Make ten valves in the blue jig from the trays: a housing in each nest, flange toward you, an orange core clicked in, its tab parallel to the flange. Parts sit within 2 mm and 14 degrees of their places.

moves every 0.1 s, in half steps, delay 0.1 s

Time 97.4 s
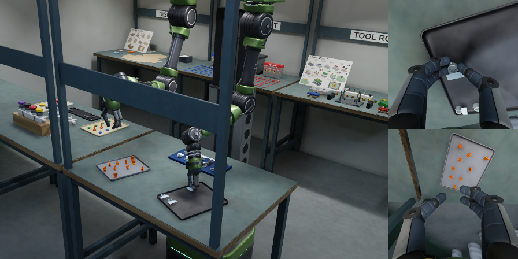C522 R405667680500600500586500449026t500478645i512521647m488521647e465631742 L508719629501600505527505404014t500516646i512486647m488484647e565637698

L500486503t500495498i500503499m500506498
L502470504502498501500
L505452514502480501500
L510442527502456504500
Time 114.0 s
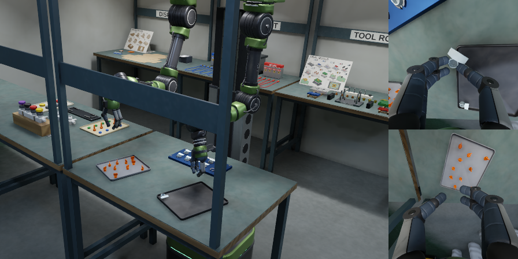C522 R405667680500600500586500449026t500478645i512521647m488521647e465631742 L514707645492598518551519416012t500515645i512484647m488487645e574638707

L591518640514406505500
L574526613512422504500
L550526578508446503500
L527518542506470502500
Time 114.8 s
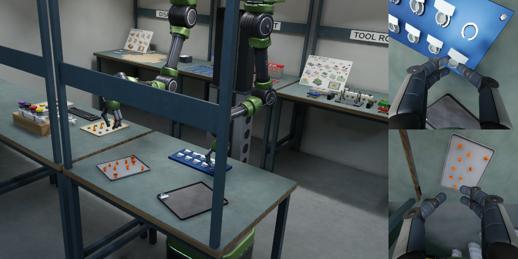C522 R405667680500600500586500449026t500478645i512521647m488521647e465631742 L532711673477596516591527469012t500515645i512484647m488487645e594634723

L502514501503494500500
L501526498503488500500
L501528498503488500500i500506497
L501520498
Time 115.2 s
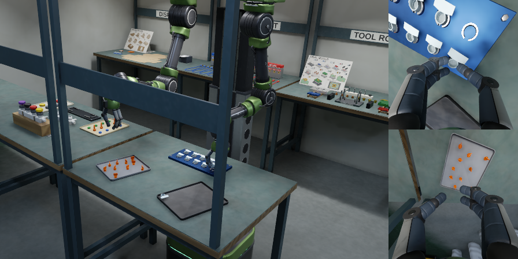C522 R405667680500600500586500449026t500478645i512521647m488521647e465631742 L532713673476596516592528471012t500515645i512484647m488487645e593634723

L502510501494498491500
L499506504484500481500
L494504508476500472500
L493502510472500470500
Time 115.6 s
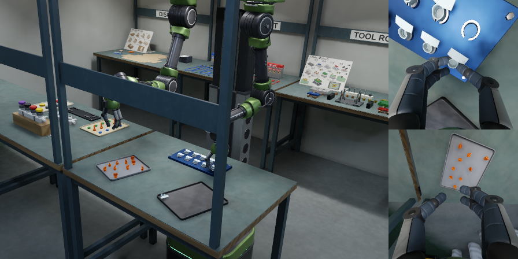C522 R405667680500600500586500449026t500478645i512521647m488521647e465631742 L532716673478596515593525474012t500514645i512484646m488487645e593635721

L494502505479500478500
hold
L500502503
Li500504500
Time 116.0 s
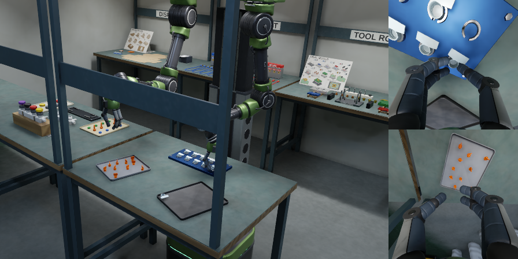C522 R405667680500600500586500449026t500478645i512521647m488521647e465631742 L531716673493600501596507472013t500515645i512485645m488487645e592635715

hold
hold
L502500501
hold
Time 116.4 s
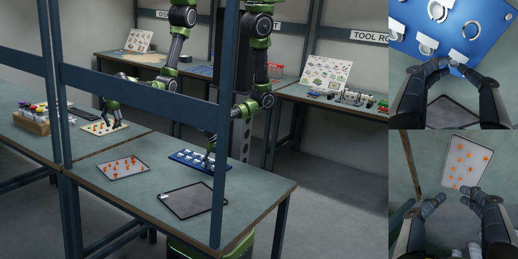C522 R405667680500600500586500449026t500478645i512521647m488521647e465631742 L531716673494600501596506472013t500516645i512485645m488487645e592635715

hold
hold
L502500501
hold
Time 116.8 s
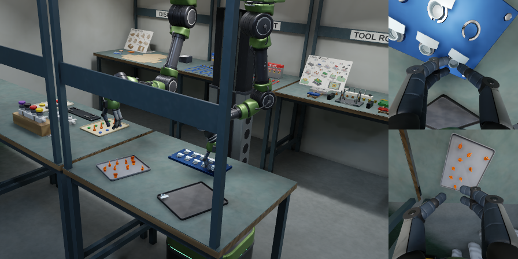C522 R405667680500600500586500449026t500478645i512521647m488521647e465631742 L531715673494600501596506472013t500515645i512485646m488487645e592635715

hold
hold
Lt500498499i500503499
Lt500499500i500501500
Lt500501500i500499500m500499500
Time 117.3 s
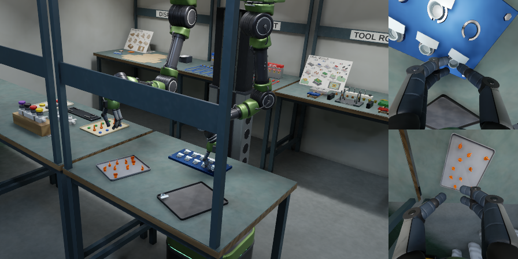C522 R405667680500600500586500449026t500478645i512521647m488521647e465631742 L531715673494600501596506472013t500516645i512485646m488487645e592635715

Lt500502500i500497500m500497500
Lt500504500i500496500m500496500
Li500495500m500496500
Lt500503500i500497500m500497500
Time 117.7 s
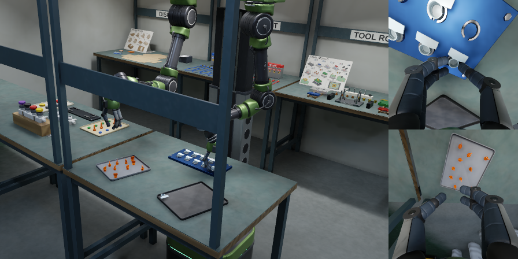C522 R405667680500600500586500449026t500478645i512521647m488521647e465631742 L531716673494600501596506472019t500519645i512482646m488484645e592635715

Lt500502500m500497501
Lt500502500i500499501m500497501
hold
L502494501
L502474501
L497456498500504500500m500499500
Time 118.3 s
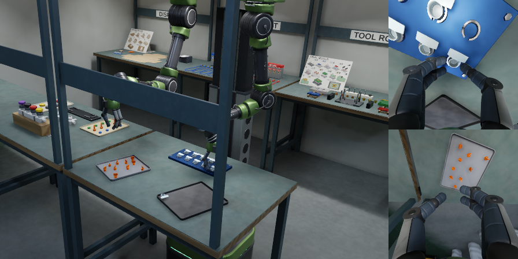C522 R405667680500600500586500449026t500478645i512521647m488521647e465631742 L531716673494600501596506472025t500522645i512479647m488480646e592635715

L483444483500520500500
L462446460500540500500
L431456428500568500500
L407468400498590499500
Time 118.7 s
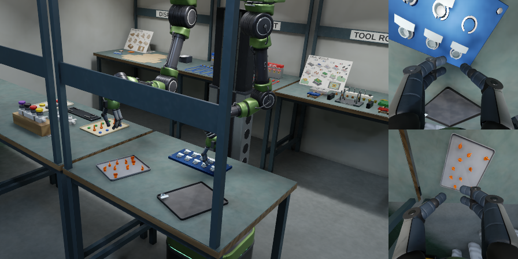C522 R405667680500600500586500449026t500478645i512521647m488521647e465631742 L529708671494600501593506463026t500522645i512479647m488479646e592636715

L391480381498604499500
L386490375497610500500
L384496374497612500500
L384498374496612502500
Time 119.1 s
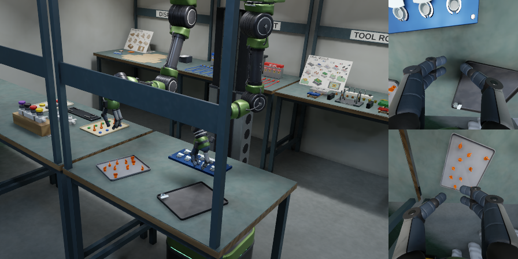C522 R405667680500600500586500449026t500478645i512521647m488521647e465631742 L514704656495600505566507425026t500522645i512479647m488479646e578638708

L384498374496612502500
L384502374496612502500
L382514373498612503500
L389530377498608503500
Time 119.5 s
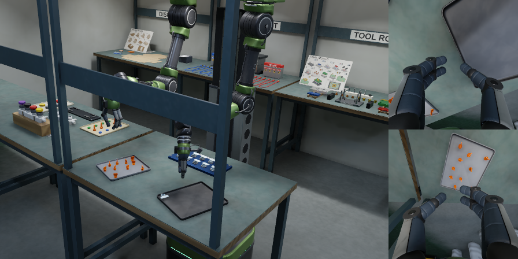C522 R405667680500600500586500449026t500478645i512521647m488521647e465631742 L492704632499600507499507400026t500522645i512479647m488479646e562637697

L406552397498590503500
L432562423496570505500
L462548457499542504500
L485526484499520504500
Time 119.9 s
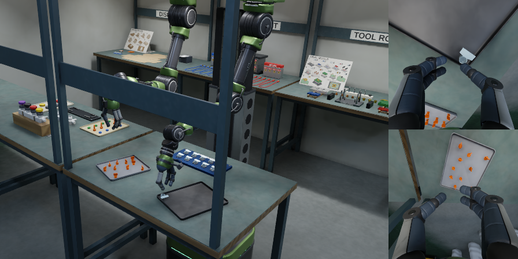C522 R405667680500600500586500449026t500478645i512521647m488521647e466631742 L475711614503600506447506415026t500522645i512479647m488479646e546630681

hold
L502502504
hold
hold
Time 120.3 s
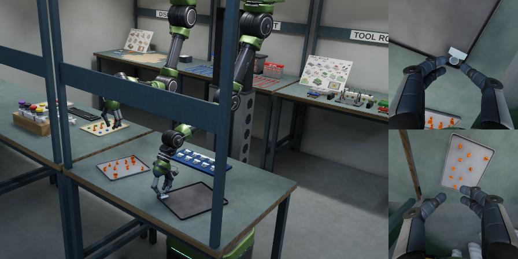C522 R405667680500600500586500449026t500478645i512521647m488521647e466631742 L473714612502600505440505420026t500522645i512479647m488479646e543628678

hold
L507496507507488493500
L512494514517478487500
L516492519523470482500
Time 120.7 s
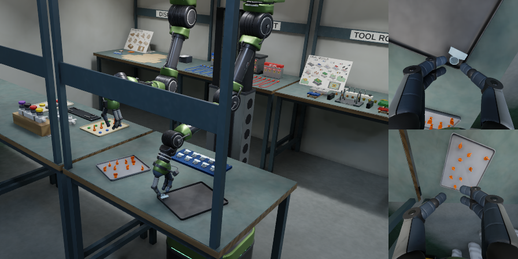C522 R405667680500600500586500449026t500478645i512521647m488521647e466631742 L473715612502600506441506420026t500522645i512479647m488479646e543628678

L517492517526470482500
L514500515518478486500
L510506507510488493500
L505512504
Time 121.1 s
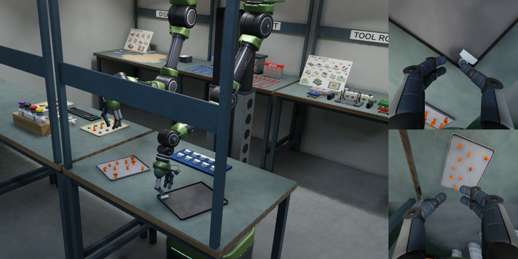C522 R405667680500600500586500449026t500478645i512521647m488521647e466631742 L476714615509598519454521413026t500522645i512479647m488479646e538625674

L502510501
hold
hold
L506500499
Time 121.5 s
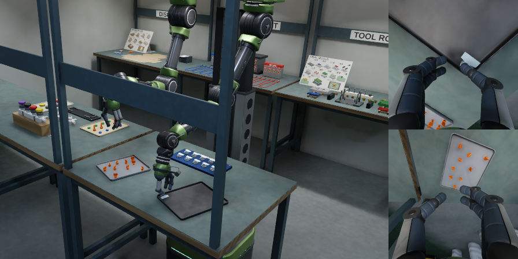C522 R405667680500600500586500449026t500478645i512521647m488521647e466631742 L476716615510597522458524413026t500522645i512479647m488479646e537624673

L510500497
L514500495
L517498493
L520498492
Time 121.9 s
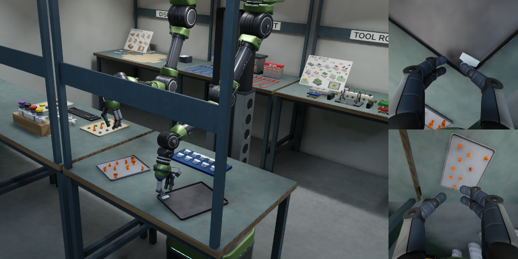C522 R405667680500600500586500449026t500478645i512521647m488521647e466631742 L477716615510597522458524413025t500522645i512479647m488479646e538624673

L520500492
L520500492
L520498492t500501500
L519498491
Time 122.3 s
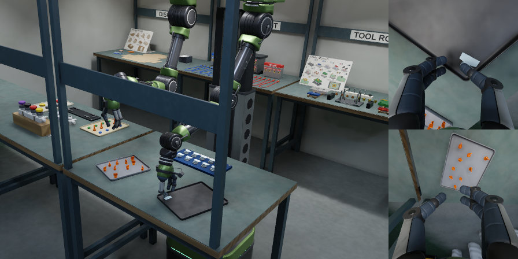C522 R405667680500600500586500449026t500478645i512521647m488521647e466631742 L480716613510597522458524413025t500521645i512479647m488479646e539625673

L515498493
L507496497t500501501
L502492501
L498486503t500501501
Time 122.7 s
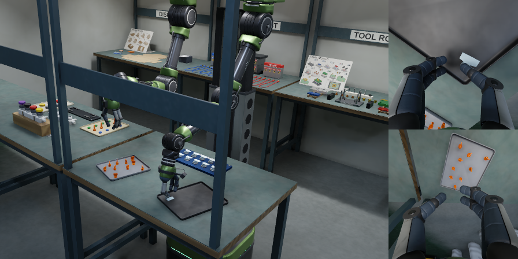C522 R405667680500600500586500449026t500478645i512521647m488521647e466631742 L482716612510597522458524413026t500522645i512479647m488479646e541625673

L498480503497500500500
L494484498491510506500
L489492492483520513500t500499499
L484500488477528518500
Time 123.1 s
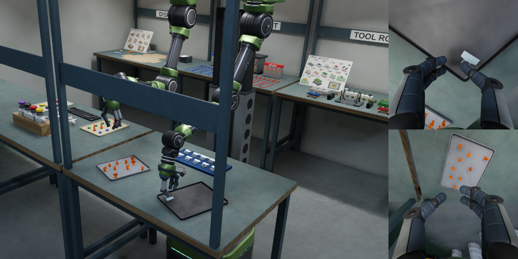C522 R405667680500600500586500449026t500478645i512521647m488521647e466631742 L482714612510597521458523413027t500523646i512479647m488479646e542626674

L482502487474528518500
L487500491481522513500
hold
hold
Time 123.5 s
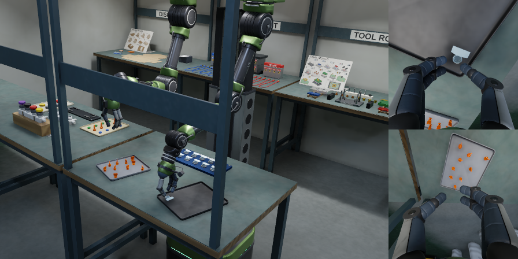C522 R405667680500600500586500449026t500478645i512521647m488521647e466631742 L479714610503600508444509418026t500522645i512479647m488479646e546629678

hold
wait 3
L502500504
hold
hold
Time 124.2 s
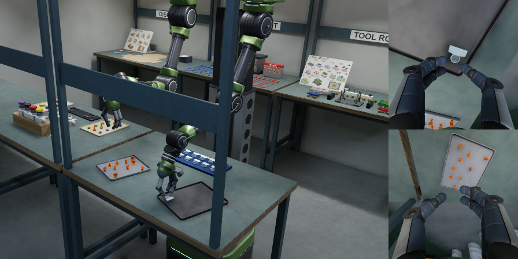C522 R405667680500600500586500449026t500478645i512521647m488521647e466631742 L478714609502600505441505420026t500522645i512479647m488479646e546629679

hold
L504500498500490500500t500498500i500502500m500503500
L504502495500480500500t500497499i500503499m500502499
L504502495500480500500t500498500i500502500m500502500
Lt500498500i500502500m500501500
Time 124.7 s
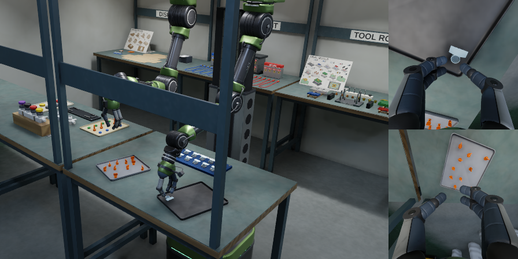C522 R405667680500600500586500449026t500478645i512521647m488521647e466631742 L479714609502600505444505417023t500521645i512481647m488481646e546629678

Lt500500501i500500501
Lt500498500i500502500m500502500
Lt500500501i500500499m500501500
Li500500499
L502502501t500501500i500499500
